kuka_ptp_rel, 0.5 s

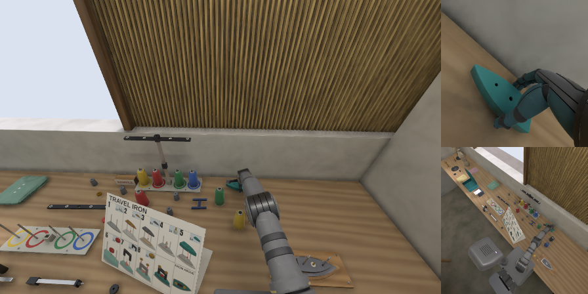R joints -14 76 -13 50 -2 20 23, 695 71 803, -1 0 -100, 99 -13 -1, 72, tips 13 -3 105, 17 81 105, 3 81 105. Torso joints 584. Base. Camera 28 163 1574, 80 3 -59, 4 -100 0

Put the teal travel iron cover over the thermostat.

PTP_REL {A1 0.00, A2 0.12, A3 -0.01, A4 -0.07, A5 0.00, A6 -0.04, A7 0.02}
GRIP(61.9)
SET_thumb({thumb_x -0.2, thumb_y 5.3, thumb_z 0.3})
SET_index({index_x 0.1, index_y -5.2, index_z 0.0})
SET_middle({middle_x 0.1, middle_y -5.4, middle_z 0.0})
